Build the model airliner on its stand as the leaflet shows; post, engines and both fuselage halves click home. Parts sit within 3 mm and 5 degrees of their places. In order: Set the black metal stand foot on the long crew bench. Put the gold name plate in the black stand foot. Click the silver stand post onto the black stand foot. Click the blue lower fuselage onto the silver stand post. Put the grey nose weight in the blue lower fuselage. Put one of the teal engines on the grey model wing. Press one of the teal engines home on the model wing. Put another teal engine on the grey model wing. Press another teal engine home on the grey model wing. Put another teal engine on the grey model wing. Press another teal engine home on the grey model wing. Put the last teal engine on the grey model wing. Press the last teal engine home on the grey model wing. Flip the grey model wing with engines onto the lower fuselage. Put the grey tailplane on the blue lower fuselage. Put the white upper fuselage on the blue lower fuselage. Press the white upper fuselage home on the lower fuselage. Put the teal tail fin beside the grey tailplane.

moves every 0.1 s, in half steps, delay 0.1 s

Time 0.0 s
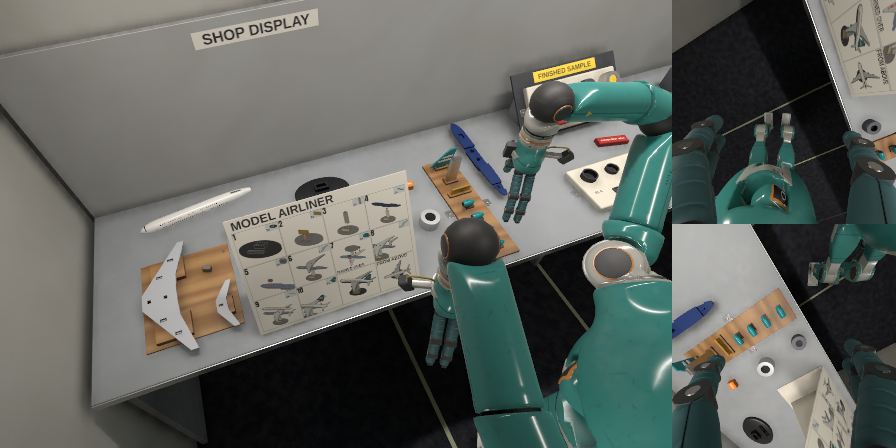C553 R593672403499600500482500402126t500425646i512574647m488574647e663635418 L542670325500600500517500599126t500575645i512426647m488426647e552627253

hold
R500494500e506486490 L500494500
R503480499e515458476 L503478499e493498503
R504462500501500503500e521434471 L506460499501500503500e491490504
R503448499e521424471 L503446499e498476503
R503442499501500503500e515424472 L503438499e507468507
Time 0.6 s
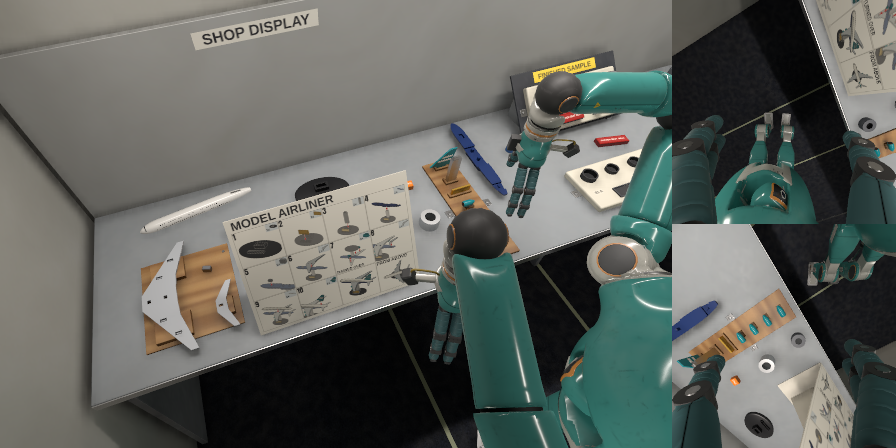C553 R594665403498600500482500402126t500425646i512574647m488574647e666627414 L542664325498600500517500599126t500575645i512426647m488426647e551626253

R503450499e512434481 L503448499500500500500e508468505
R503458499e510442492 L503460499e511466502
R502458501e509442494 L500460500499500502500e515464502
R500460500e506442494 L500460500e518464505
R500466500e504444498 L499466502500500500500e520468506
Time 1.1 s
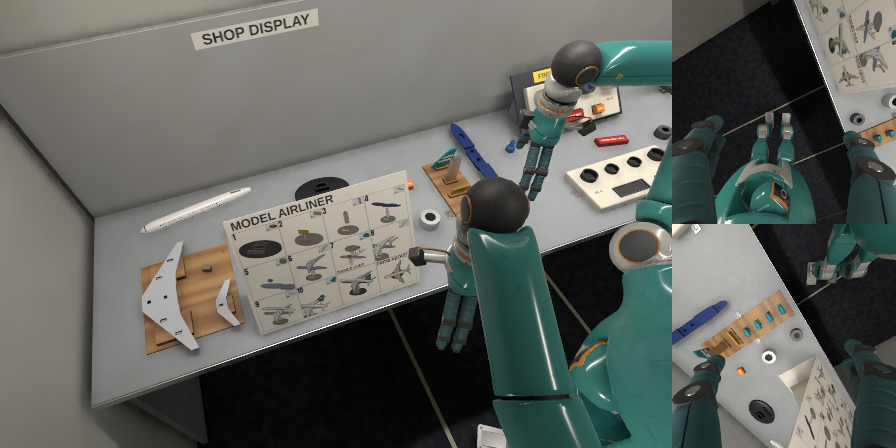C553 R594652403497600501482500402126t500425646i512574647m488574647e669609409 L543650325497600500517500599126t500575645i512426647m488426647e554616255

R497474501e500446500 L494476501501500498500e521474504
R492488502499500497500e492452497 L493494500500500496500e517488506
R492504502498500496500e489472495 L492510502e504506505
R494508501 L494512501499500497500
hold
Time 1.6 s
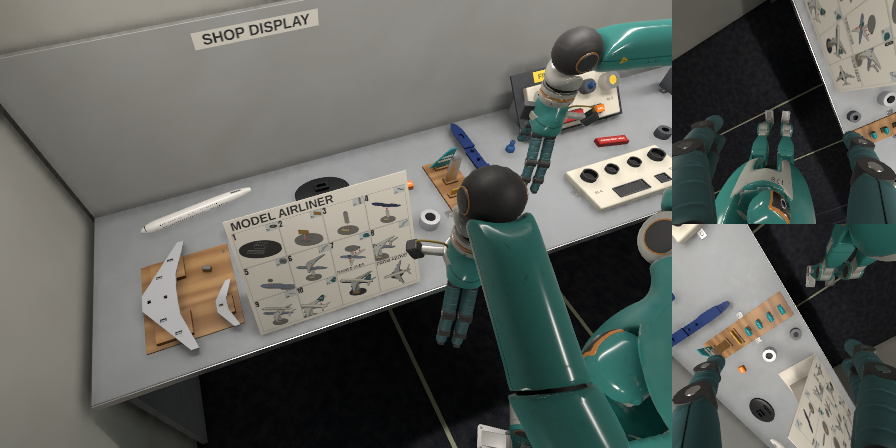C553 R593648403500600500482500402126t500425646i512574647m488574647e668596408 L542647325500600500517500599126t500575645i512426647m488426647e559611256

hold
R503496499
E510500
hold
hold
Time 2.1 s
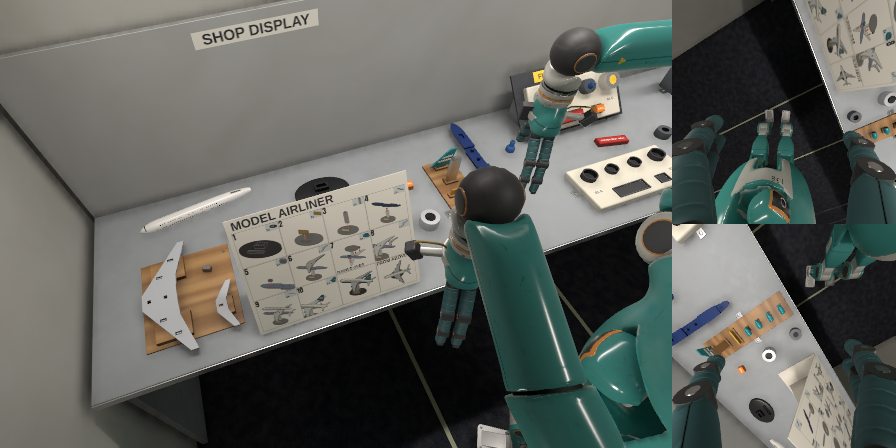C553 R593648403499600500482500402126t500425646i512574647m488574647e667597408 L542647325500600500517500599126t500575645i512426647m488426647e558612256

L500498500
hold
hold
E505500
E525501
E556502
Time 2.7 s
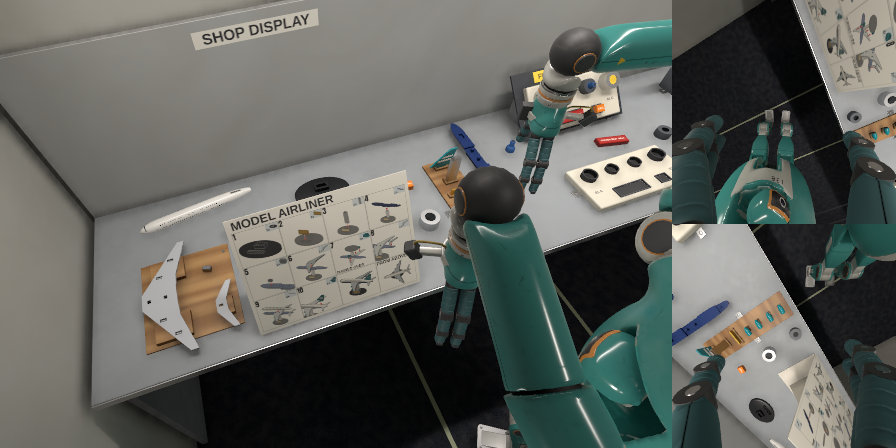C553 R593648403499600500482500402126t500425646i512574647m488574647e667597408 L541647325500600500517500599126t500575645i512426647m488426647e558612257

E590503
E618504
E634505
E635505
E620505
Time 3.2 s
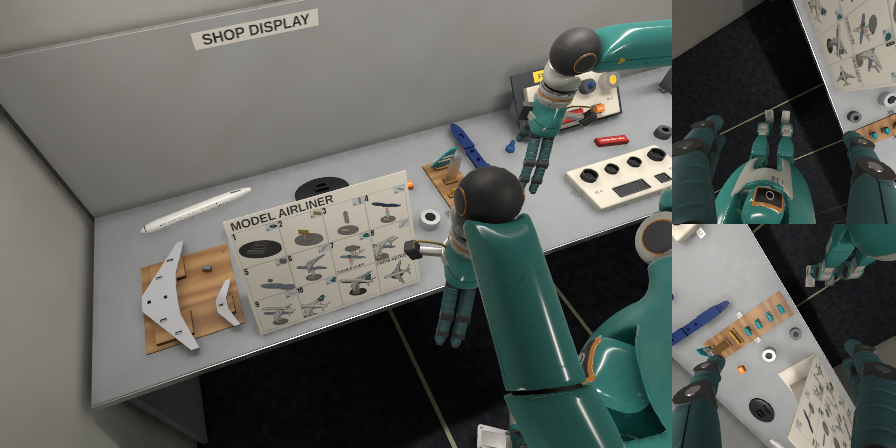C553 R593648403499600500482500402126t500425646i512574647m488574647e667597408 L542647325500600500517500599126t500575645i512426647m488426647e558612257

E592504
E556502
hold
hold
hold
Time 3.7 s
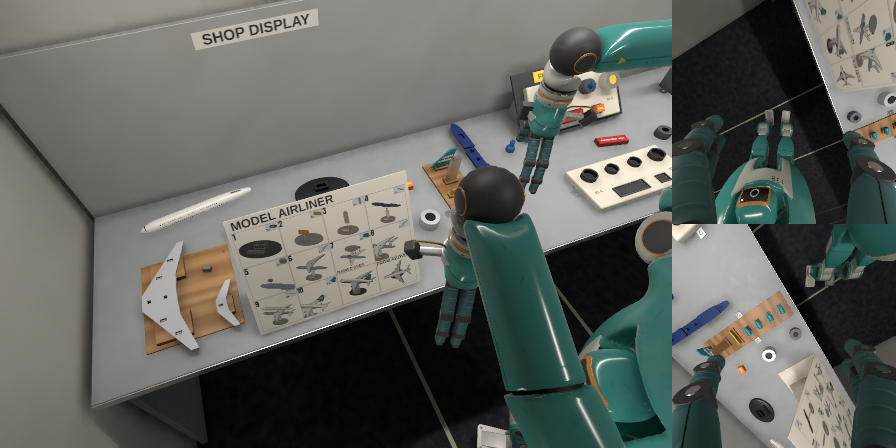C553 R593648403499600500482500402126t500425646i512574647m488574647e667597408 L542647325500600500517500599126t500575645i512426647m488426647e558612257

hold
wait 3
B505500495
B515501487
B526502478
B537502469
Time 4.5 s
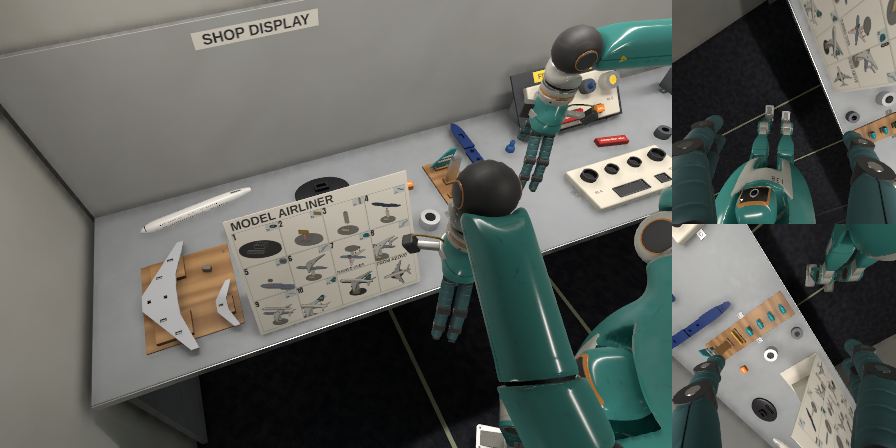C553 R593648404499600500480500402126t500425646i512574647m488574647e667597408 L540646328499600500519500598126t500575645i512426647m488426647e555612258

B546502461
B553502455
B559501450
B563501446
B567501443
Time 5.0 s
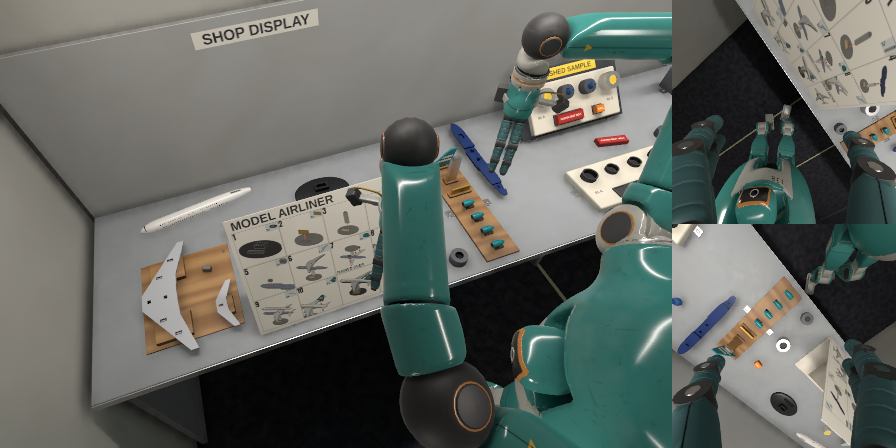C553 R584648417499600500464500407126t500425646i512574647m488574647e659597408 L519646350500600500535500594126t500575645i512426647m488426647e526612277

B568501442
B567501443
B564502444
B559502448
B554501454
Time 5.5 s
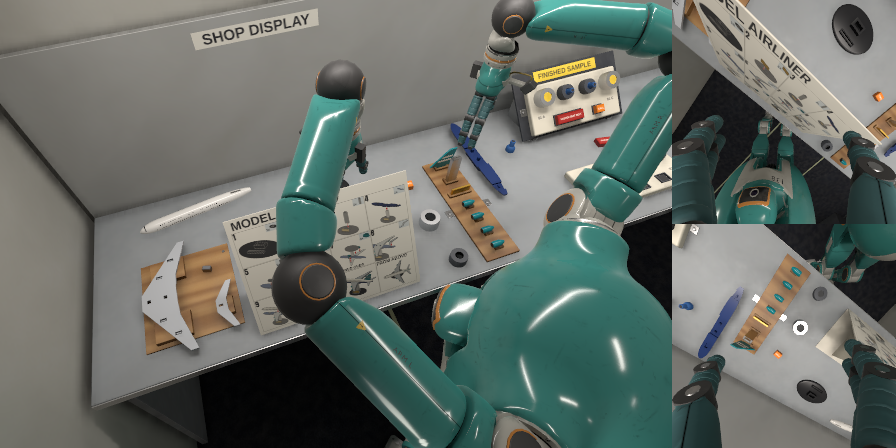C553 R576648435499600500445500416126t500425646i512574647m488574647e648597410 L498647384500600500554500584126t500575645i512426647m488426647e490612310

B546501461
B538502467
B528502476
B517501485
hold
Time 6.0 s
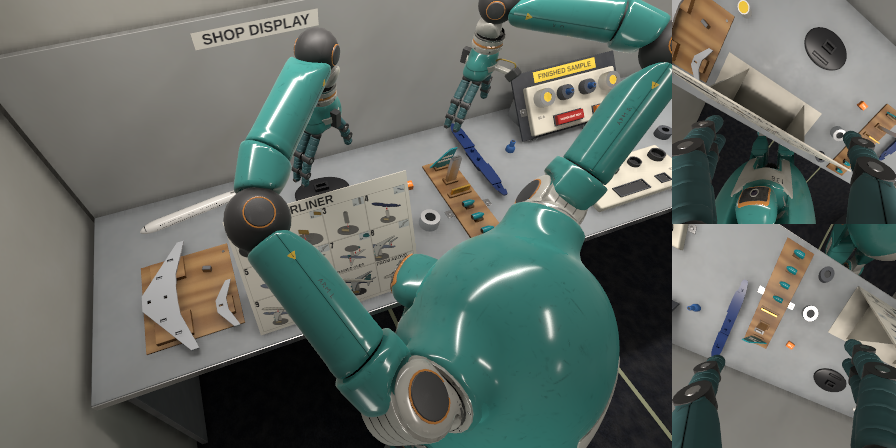C553 R573648447499600500435500424126t500425646i512574647m488574647e641597413 L489647405500600500564500577126t500575645i512426647m488426647e471612336

hold
hold
hold
hold
hold
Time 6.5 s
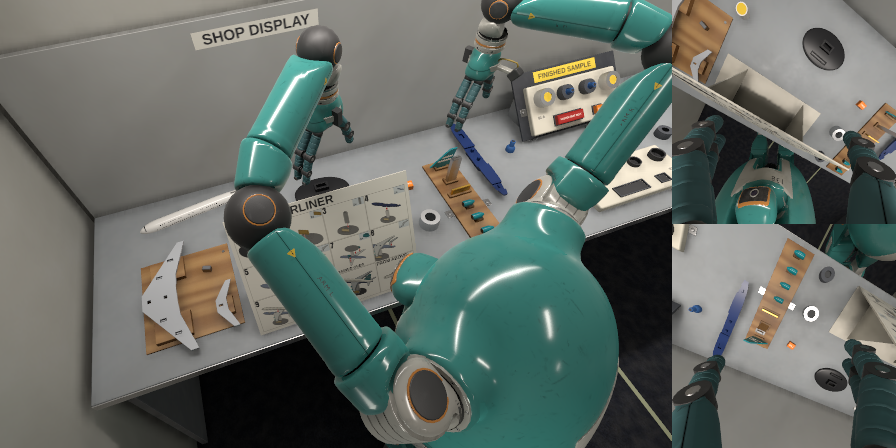C553 R574648446499600500435500424126t500425646i512574647m488574647e641597413 L490646405500600500564500577126t500575645i512426647m488426647e470612338

hold
hold
hold
hold
hold
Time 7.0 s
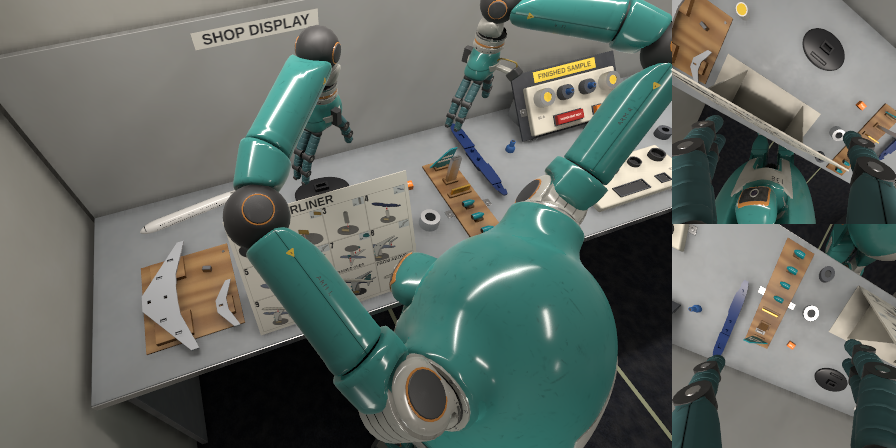C553 R574648447499600500435500424126t500425646i512574647m488574647e640597413 L490646406500600500564500577126t500575645i512426647m488426647e470612338

R501500502
R501502506498500504500
R501506513498500508500
R499510522496498512500e515526521
R499512529494498513500e517538532
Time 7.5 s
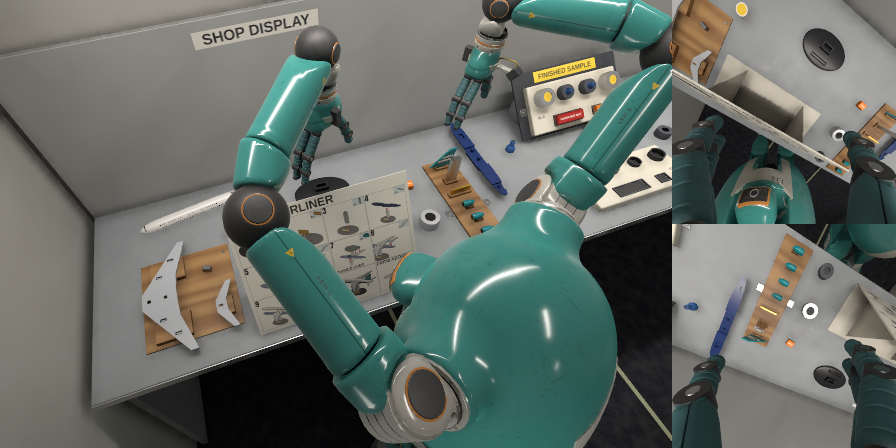C553 R574649449495600499435496424126t500425646i512574647m488574647e642598414 L490646406500600500564500577126t500575645i512426647m488426647e470612338

R495518534493496516500e516544537
R491526539492496517500e515550543
R485532540491494520500e510558550
R476540541491490520500e501564556
R461548540488488519500e488568561
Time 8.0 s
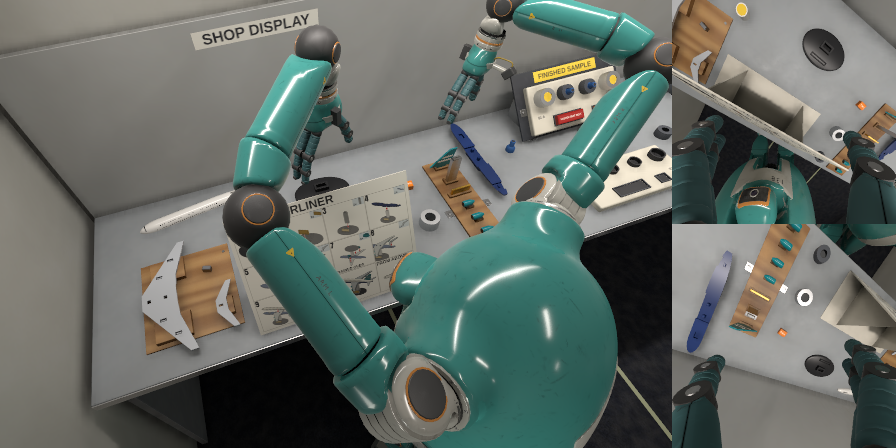C553 R571655458479597490441480422126t500425646i512574647m488574647e646611425 L490646406500600500564500576126t500575645i512426647m488426647e470611338

R448552537489486516500e475566562
R433556529491482515500e463568563
R421560521493476511500e447560563
R410560511495474510500
R389558503498468508500e408546564
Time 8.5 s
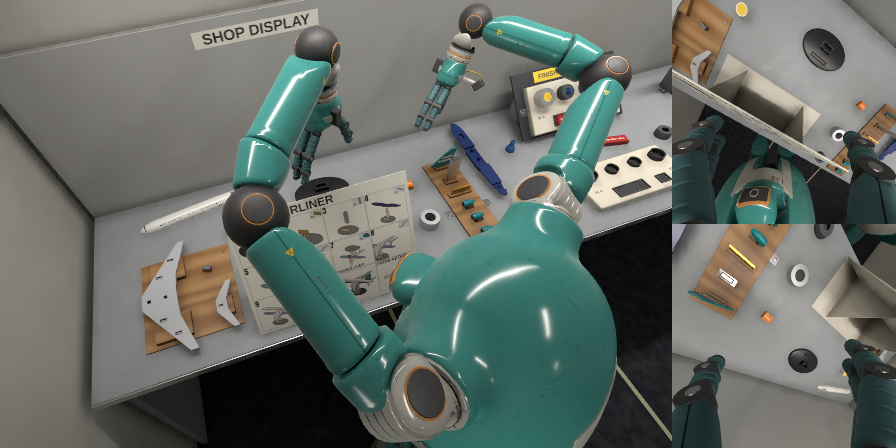C553 R555669466469592477457465417126t500425646i512574647m488574647e638628441 L490647406500600500564500577126t500575645i512426647m488426647e469612338

R382560491501466502500e395536555
R390550481504468500500e396522541
R392546470507466496500e394514530
R398542464510466494500e389504522
R403528461513466494500e395490509
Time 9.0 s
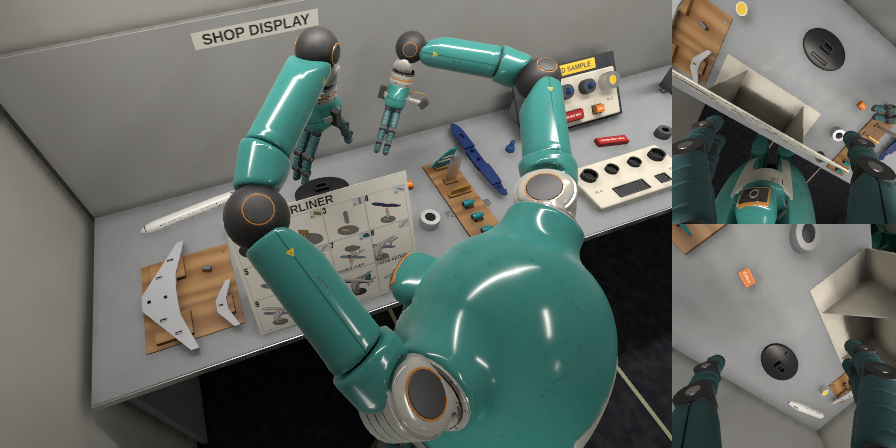C553 R524684461478593470486467407126t500425646i512574647m488574647e611637455 L490647406500600500564500577126t500575645i512426647m488426647e470612338

R412524460516466492500e396480499
R420520462519468493500e400476491
R431514468521472492500e411474485
R441508473521474492500e422472480
R450504479521478492500e431472477
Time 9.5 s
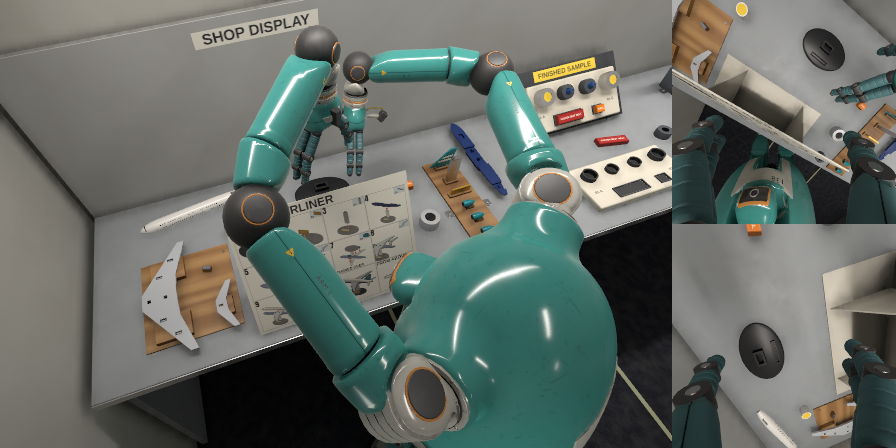C553 R503689452493598482513483402126t500425646i512574647m488574647e583632454 L490646406500600500564500577126t500575645i512426647m488426647e470612338

R459500483517482494500e443474476
R467498485516484495500e456476478
R475500490514488496500e466482483
R482498494511492498500e477488489
Re490494495
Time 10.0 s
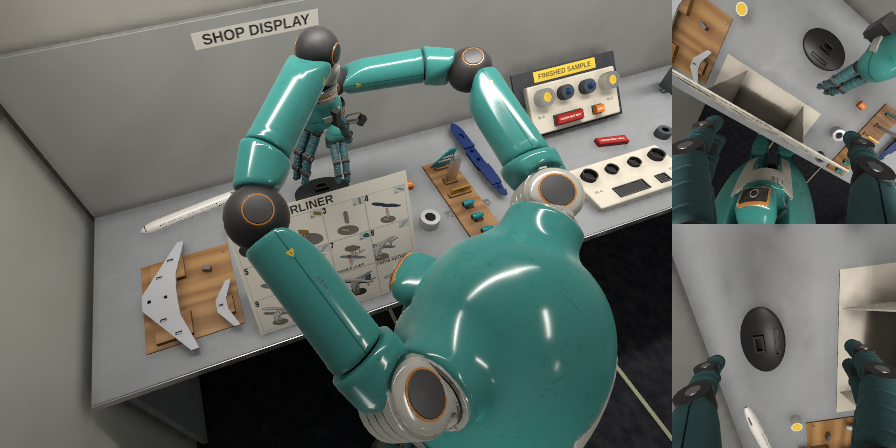C553 R493690449501600496527496404126t500425646i512574647m488574647e568626448 L490647406500600500564500577126t500575645i512426647m488426647e470612338

R497498499
R500502500500500500500
hold
hold
R493516507t500505500i500495500m500495500 L489506483t500495500i500505500m500505500e486492481
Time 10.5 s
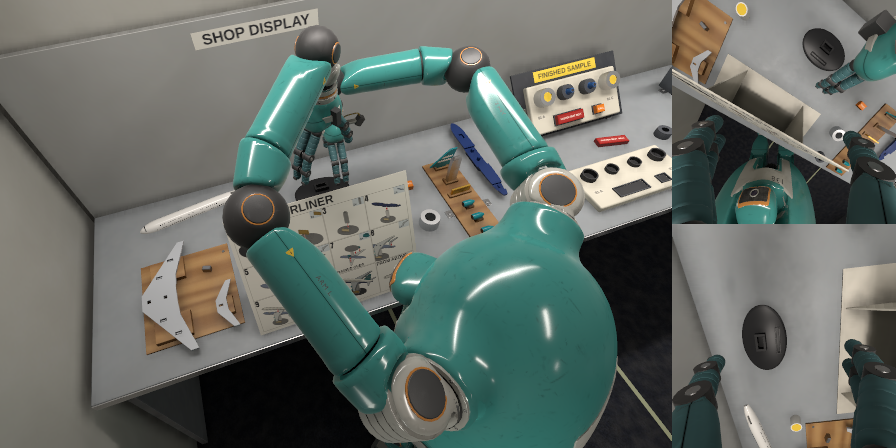C553 R493689449501600498528498404126t500425646i512574647m488574647e567625447 L490647406500600500564500577126t500575645i512426647m488426647e470612338

R485536514t500512500i500488500m500488500 L478512464t500488500i500512500m500512500e470488460
R477556519 L464520445t500488500i500512500m500512500e454496441
R468562524t500510499i500490499m500490499 L455524431t500490500i500511500m500511500
R468568524t500507500i500489500m500489500 L449530421t500493500i500511500m500511500
R471568522t500506500i500489500m500489500 L446534416t500494500i500511500m500511500
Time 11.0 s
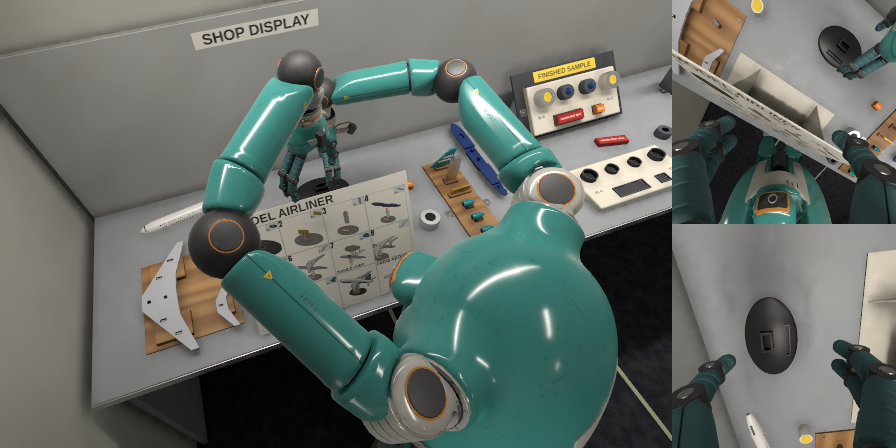C553 R487701453501600497528497404104t500439646i512560647m488560647e561631447 L482651393500600500564500576104t500561646i512440647m488440647e461611326

R475554520t500506500i500488500m500488500 L446532416500498500500t500495500i500511500m500511500
R482542516t500506500i500489500m500489500 L445532414500494500500t500494500i500511500m500511500
R487528510t500507500i500488500m500488500 L446534416497484499500t500493500i500511500m500511500
R491518508t500508500i500488500m500488500 L446536416497472499500t500492500i500511500m500511500
R495508503500498500500t500509500i500488500m500488500 L445538419497468499500t500491500i500512500m500512500e481514404
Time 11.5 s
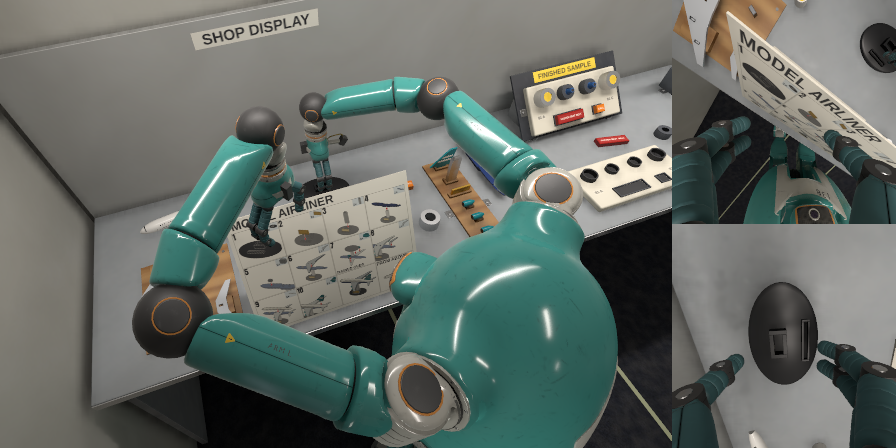C553 R482713458501600497528497404078t500448646i512543647m488543647e553641444 L467661370500600500558500582078t500552646i512457647m488457647e447617302

R498504501t500509500i500488500m500488500 L444538417497468499500t500491500i500512500m500512500
R500500500500500500500t500509500i500488500m500488500 L447538418497468499500t500491500i500512500m500512500
Rt500509500i500495500m500495500 L445538419498468501500t500491500i500512500m500512500
Rt500511500i500495500m500495500 L444540417497468499500t500489500i500506500m500506500
Rt500512500 L446538416497468499500t500488500i500506500m500506500
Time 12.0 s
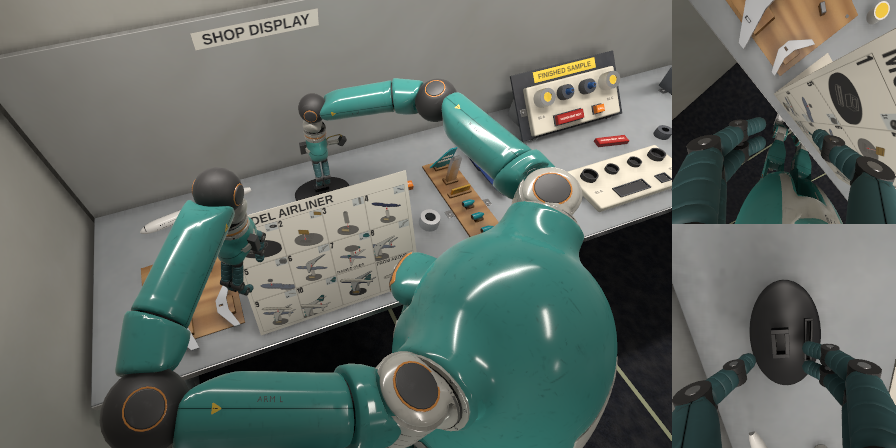C553 R481714458501600497528497404050t500461646i512528647m488528647e552642444 L452671347500600499530501595048t500539646i512474647m488474647e444622277

Rt500503499i500496499m500496499 L446538416498468501500t500487500i500504500m500504500
Rt500515496i500487497m500487497 L447536418498468501500t500497499i500502499m500502499
Rt500503499i500498499m500498499 L446536416497470499500t500490496i500510497m500510497
Rt500515497i500491498m500491498 L446538416497472499500t500495500i500501500m500501500
Rt500498502i500506502m500506502 L444538417498472501500t500490498i500506499m500506499
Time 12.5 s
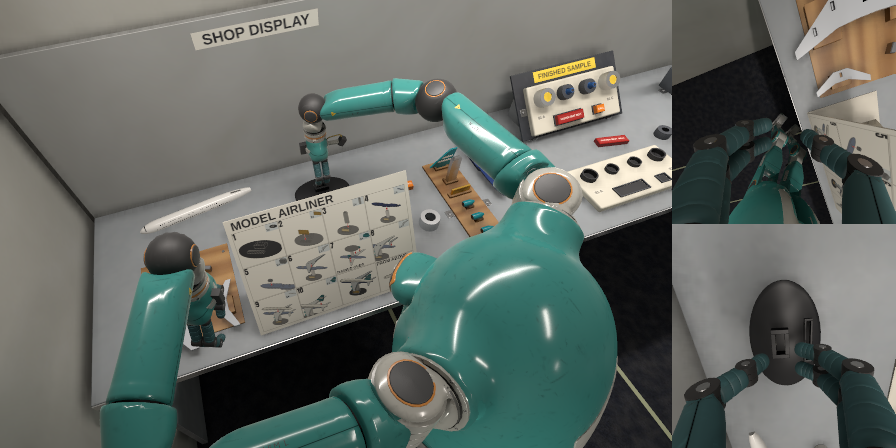C553 R481714458501600497528497404028t500475644i512520645m488520645e552642444 L438682324502600497501502600026t500525644i512481645m488481645e449627255

L445538419498472501500t500481494i500513496m500513496
L447540418498472501500t500499500i500501500m500501500
Ri500503500m500503500 L447540418498472501500t500505503i500494502m500494502
L445542419498474501500t500510504i500490503m500490503
L445542419498476501500
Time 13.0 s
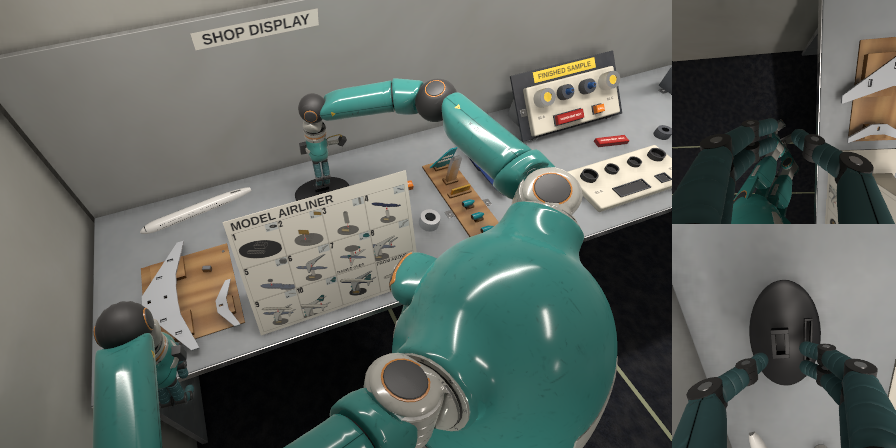C553 R481714458501600497528497404034t500474646i512525647m488525647e552642444 L423692302502600497475504597018t500519645i512483646m488483646e457629240

L446542420498476501500
L447540422498476501500t500501500
L452536431498480501500
L459532438498484501500
L467526450498488501500
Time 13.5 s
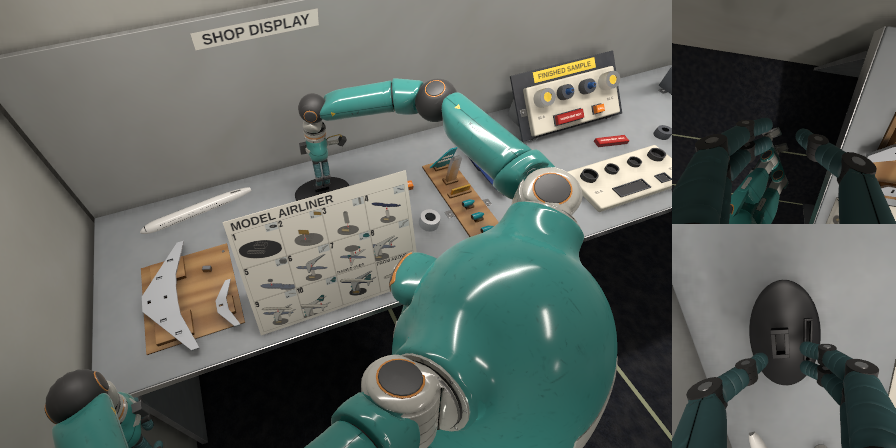C553 R481714458501600497528497404034t500474646i512525646m488525646e552642444 L409703281503600496456505589025t500522645i512479647m488479647e461630234

L474518462498490501500
L483514476498494501500
L488508484498496501500
L493504493
hold
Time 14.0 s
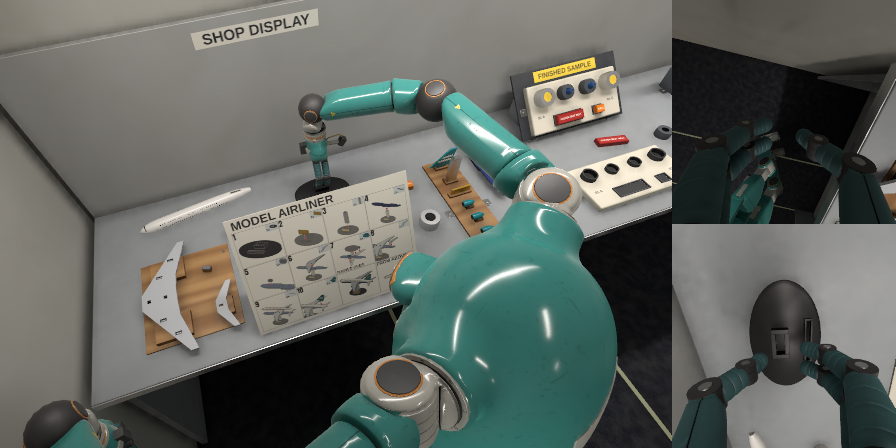C553 R481714458501600497528497404034t500474646i512525646m488525646e552642444 L404707273503600495449506586025t500522645i512479647m488479647e461631234

hold
hold
R502518503
R504534507
R503540505
R501534502 L500500500
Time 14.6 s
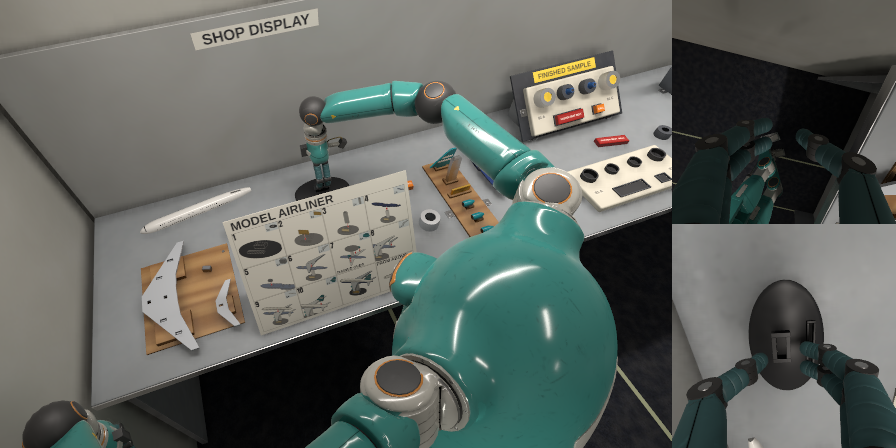C553 R482718459501600497528497404034t500474646i512525646m488525646e552644444 L404707273503600495449506586025t500522645i512479647m488479647e461631234

R500526500
R500518500
R500510500
hold
hold
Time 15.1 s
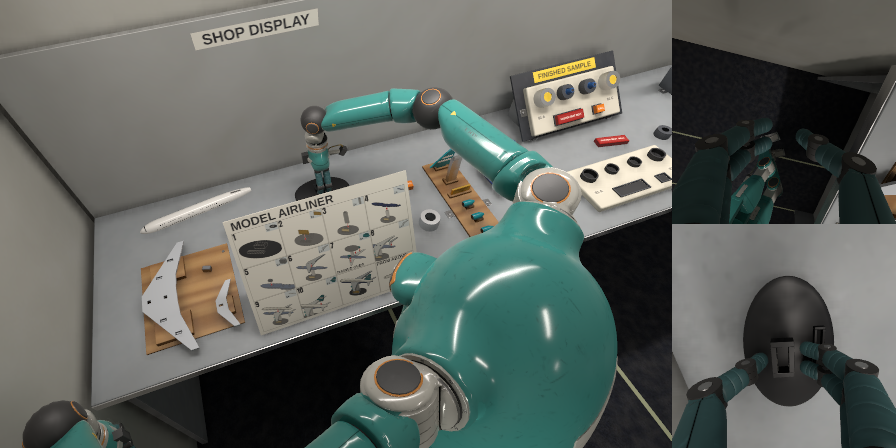C553 R482724459501600497528497404034t500474646i512525646m488525646e552647444 L404707273503600495449506586025t500522645i512479647m488479647e461631234

Rt500504500i500496500m500496500
Rt500505500i500495500m500495500
Rt500505500
Rt500506500i500495500m500495500
Rt500506500i500495500m500495500
Rt500506499i500495500m500495500
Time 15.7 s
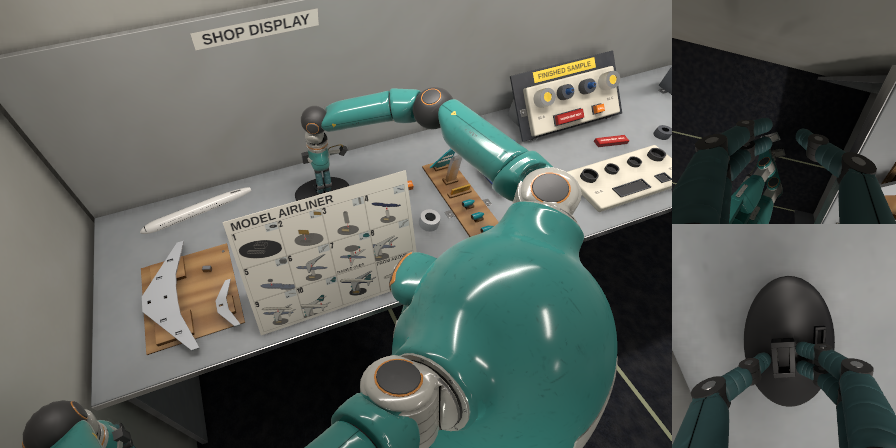C553 R482724459501600498528497404026t500477646i512520646m488520646e552647444 L404707273503600495449506586025t500522645i512479647m488479647e461631234

R500502500t500502499i500499500m500499500
Rt500515494i500490496m500490496
Rt500529486i500479491m500479491
Rt500537478i500471486m500471486
R500498500
R500486500i500471486
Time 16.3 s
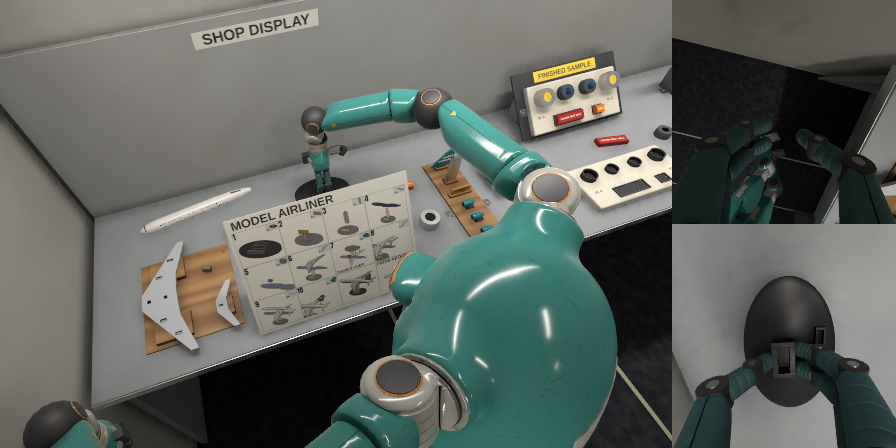C553 R482724459501600497528497404018t500482645i512517646m488517646e552648444 L404707273503600495449506586025t500522645i512479647m488479647e461631234

R500474500
R500468500
R499472498
R499480498
R499486498
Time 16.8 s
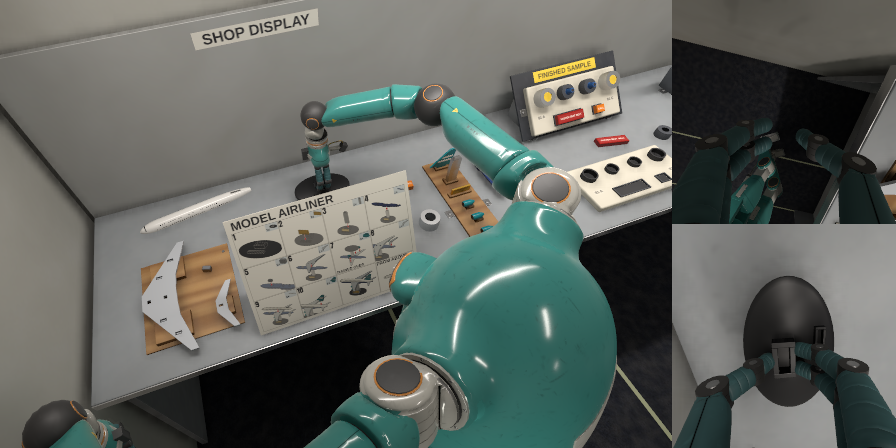C553 R482720459501600498528497404018t500482645i512517646m488517646e553645445 L404707273502600495449505586025t500522645i512479647m488479647e461631234

hold
R500494500
hold
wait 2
Rt500534480m500471485
R511492495500496500500
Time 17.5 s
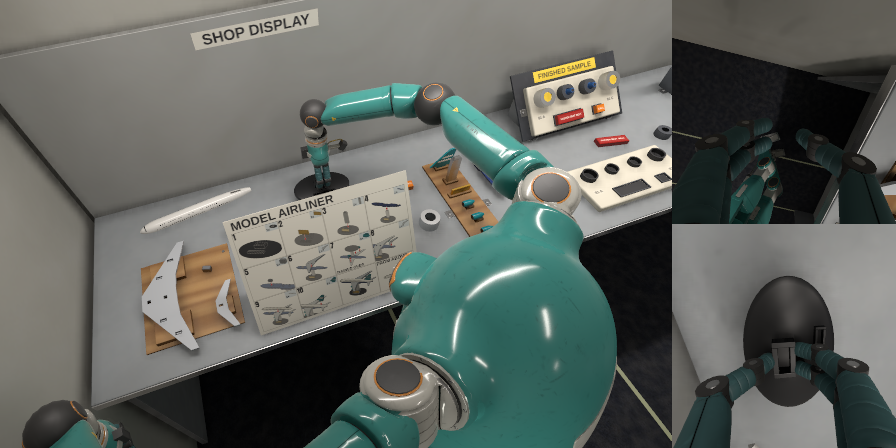C553 R482719459501600498528497404018t500482645i512518646m488517646e552645444 L404707273503600495449506586025t500522645i512479647m488479647e461631234

R528488492500488500500
R545482489499478498500 L502500499
R555480487499472498500
R559480485497466499500
R562482485497462499500
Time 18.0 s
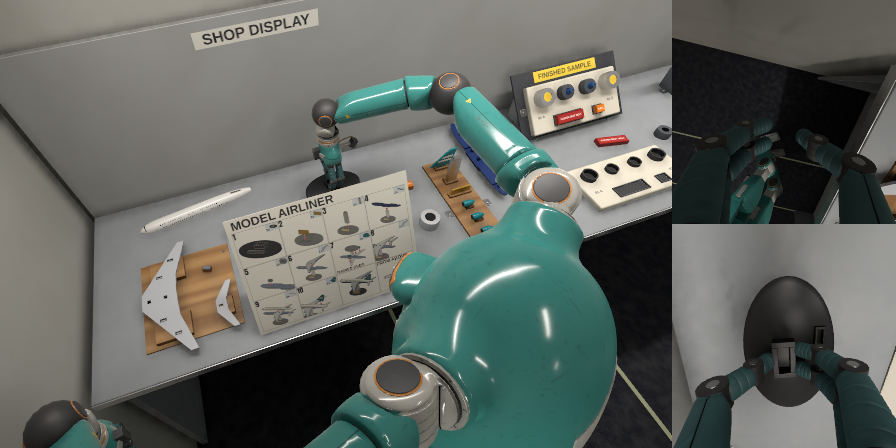C553 R492717457502600498545497411018t500482645i512517646m488517646e561641449 L404707273503600495450506586025t500522645i512479647m488479647e461631234

R559484485498462497500e552478515
R557486486498462497500e547480511
R553492486497464499500e545486512
R551500487497468499500e544494510
R542508488496474498500e531500509
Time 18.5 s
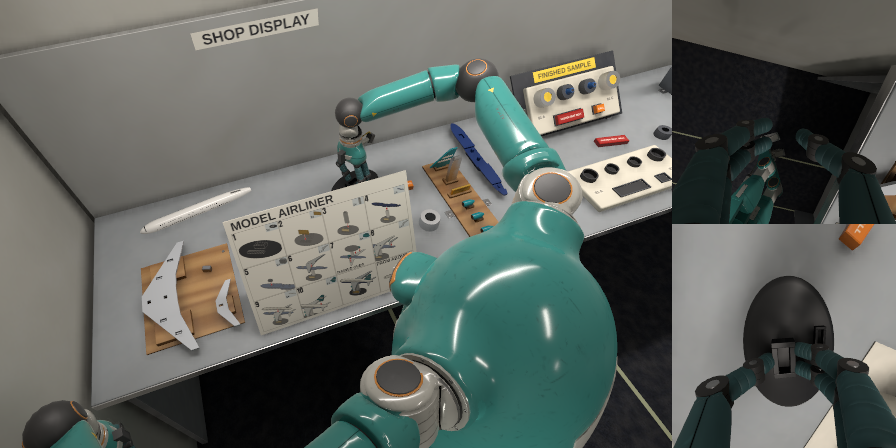C553 R507715453503600498573496431018t500482645i512517646m488517646e575636453 L404707273503600495449506586025t500522645i512479647m488479647e461631234

R526510493499478498500e517502504
R516520495499484498500e504510502
R503512498e500506500
R499508498e496504500
R501504497499500498500e496504500
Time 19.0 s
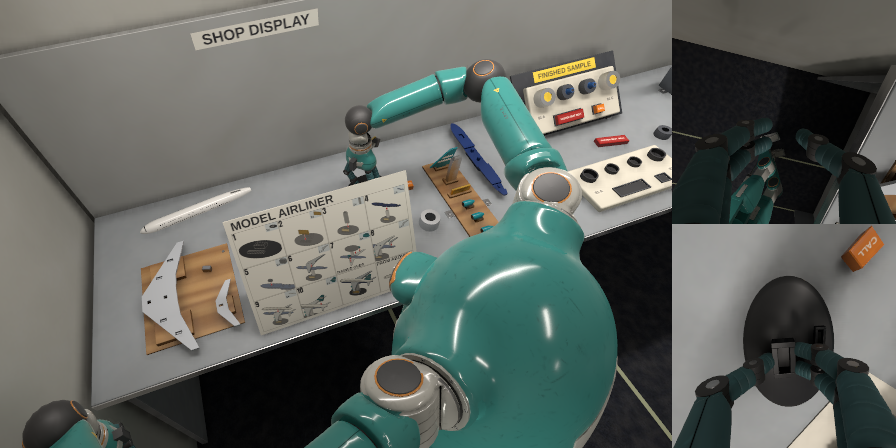C553 R512720452505600497582495443018t500482645i512517646m488517646e580637455 L404707273503600495449506586025t500522645i512479647m488479647e461631234

R500496500e497500499
Re499496498
hold
hold
hold
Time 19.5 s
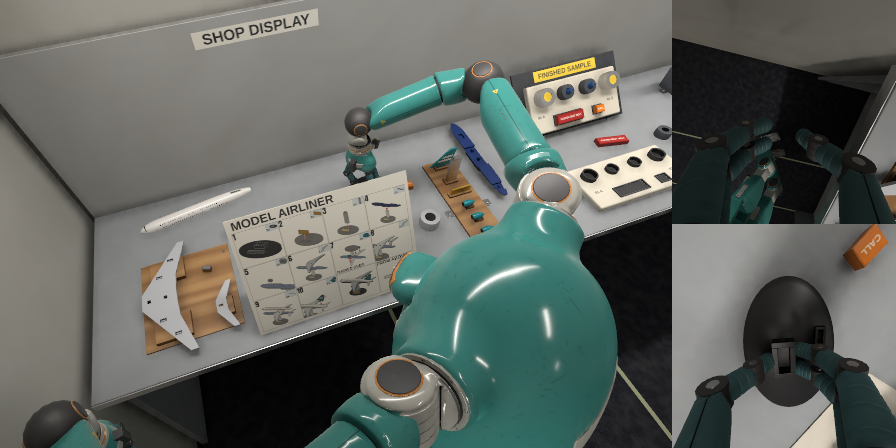C553 R512721452505600497582494443018t500482645i512517646m488517646e580638455 L404707273503600495449506586025t500522645i512479647m488479647e461631234

hold
Rt500534481i500470485m500470485
hold
R501492497
hold
hold
R500494500
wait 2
R500498500
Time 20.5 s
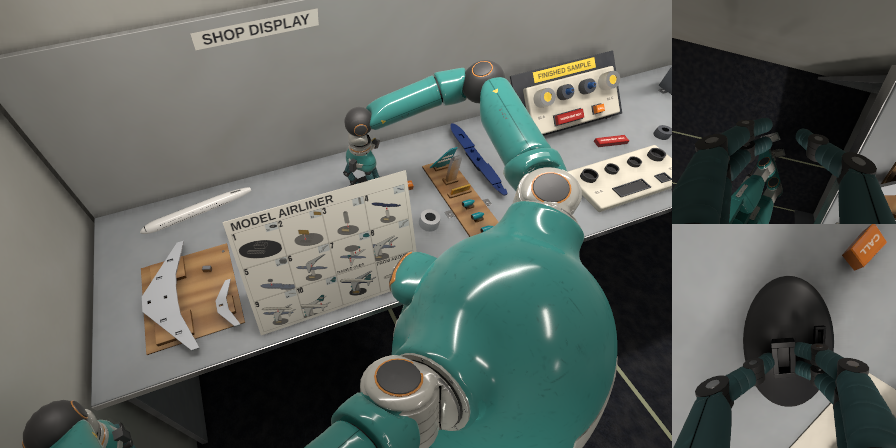C553 R512720452505600497582494443018t500482645i512517646m488517646e580638455 L404707273503600495449506586025t500522645i512479647m488479647e461631234

R499504503
R499506503502500499500
R499504503
R499504503
R499504503
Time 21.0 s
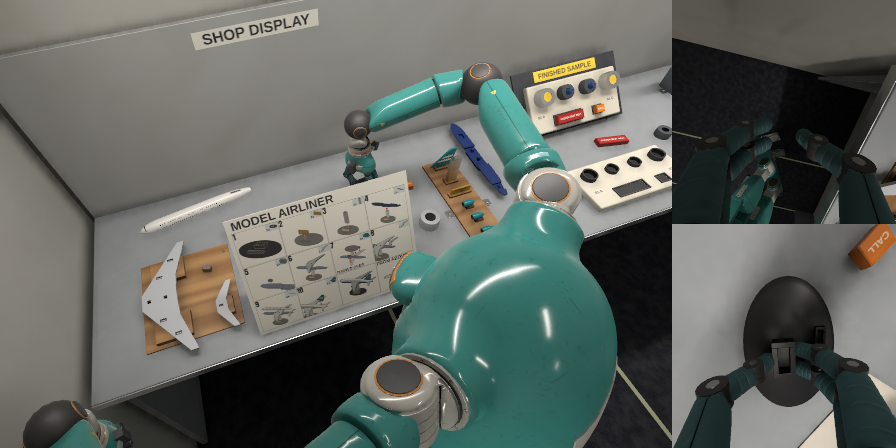C553 R512723453505600498582494443018t500482645i512517646m488517646e579639455 L404707273503600495449506586025t500522645i512479647m488479647e461631234

R500504500
R500504500
R502504499
R502494499
hold
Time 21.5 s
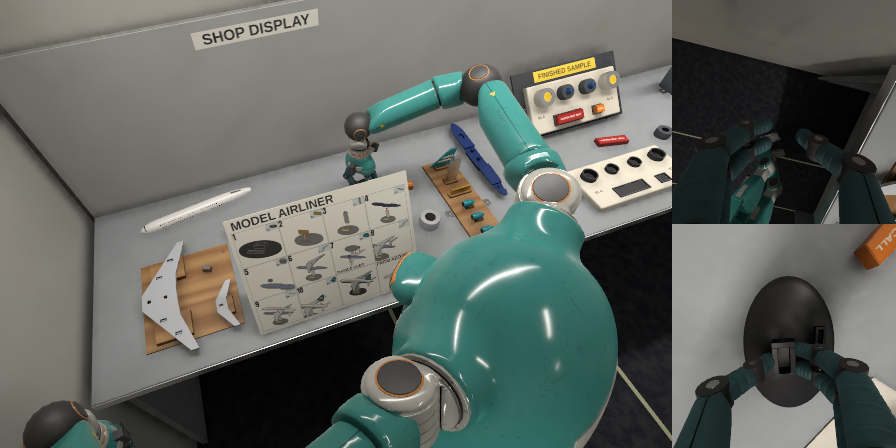C553 R512724453505600498582495443018t500482645i512517646m488517646e579640455 L404707273503600495449506586025t500522645i512479647m488479647e461631234

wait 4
R499500498t500523490i500479491m500479491
Rt500506498i500495498m500495498
Rt500499500i500501500m500501500
R500500500500500500500t500498500i500502500m500502500
Rt500497500i500503500m500503500
